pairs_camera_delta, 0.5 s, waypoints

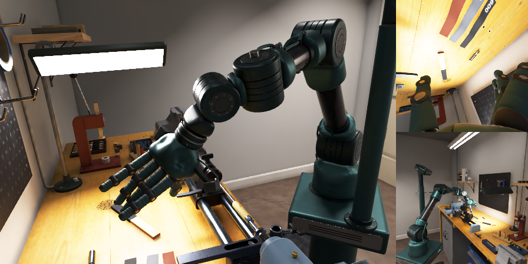R -96 133 570, -52 79 32, -56 -3 -83, 126, tips 0 -76 144, 35 103 129, 12 74 147, -12 74 147, -35 103 129. Camera 447, -5 -95 -32

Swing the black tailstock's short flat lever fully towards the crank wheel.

position x=+1 y=+5 z=+2 rotation rx=-0.1 ry=+0.0 rz=+0.0 thumb thumb_x=+0 thumb_y=+0 thumb_z=+0 index index_x=+0 index_y=+0 index_z=+0 ring ring_x=+0 ring_y=+0 ring_z=+0 little little_x=+0 little_y=+0 little_z=+0
